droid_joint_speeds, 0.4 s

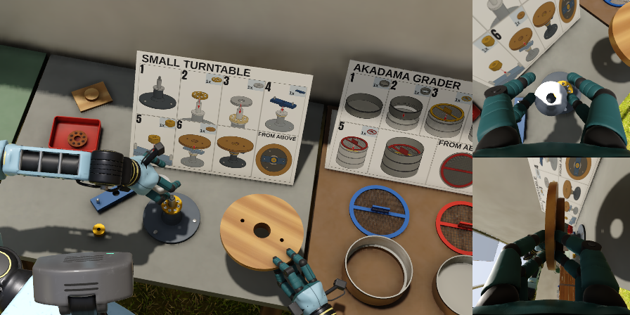R joints -4 29 6 102 122 -63 97, 483 -185 125, 44 89 11, 4 10 -99, 5, tips 19 -11 131, 19 10 130, -19 10 130, -19 -11 131. L joints 84 62 -83 128 -118 65 -44, 503 144 151, 57 -26 -78, -42 -91 0, 46, tips 19 31 131, 19 -31 131, -19 -33 131, -19 33 131. Torso joints 650. Base. Camera -275 -353 1717, 50 21 -84, 49 -87 8

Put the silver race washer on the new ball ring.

[0.00, 0.00, 0.00, 0.00, 0.00, 0.00, 0.00, 1.00, 0.000, 0.000, 0.000, 0.000, 0.000, 0.000, 0.000, 0.000, 0.000, 0.000, 0.000, 0.000, -0.06, -0.13, -0.03, -0.06, -0.13, 0.01, 0.09, 0.59, 0.000, 0.000, 0.000, 0.000, 0.000, 0.000, 0.000, 0.003, 0.000, 0.000, -0.003, 0.000, 0.000, 0.000, 0.000, 0.000]
